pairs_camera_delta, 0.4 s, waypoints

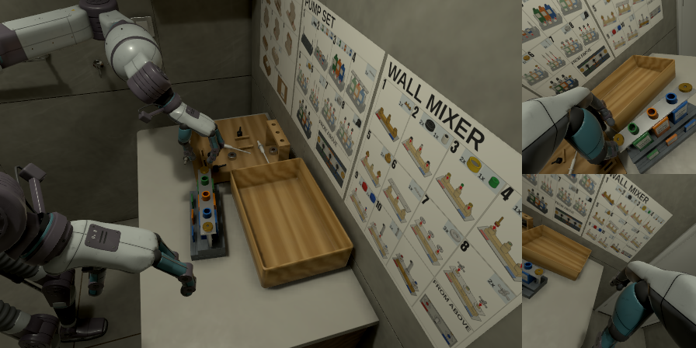R -195 178 533, -2 72 69, 99 -7 10, 119, tips 21 -14 152, 30 130 154, 6 130 154. L -178 -56 980, -4 73 68, -100 0 -6, 31, tips 21 -32 153, 34 -84 155, 9 -84 154. Camera 1711, 2 -72 -69

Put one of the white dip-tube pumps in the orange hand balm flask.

R: position x=+0 y=+0 z=+0 thumb thumb_x=+0 thumb_y=+0 thumb_z=+0 index index_x=+0 index_y=+0 index_z=+0 middle middle_x=+0 middle_y=+0 middle_z=+0 | L: position x=+0 y=-1 z=-1 rotation rx=+0.0 ry=+0.0 rz=+0.0 grip=+8 thumb thumb_x=+0 thumb_y=+12 thumb_z=+3 index index_x=-2 index_y=-15 index_z=+2 middle middle_x=-1 middle_y=+12 middle_z=-10
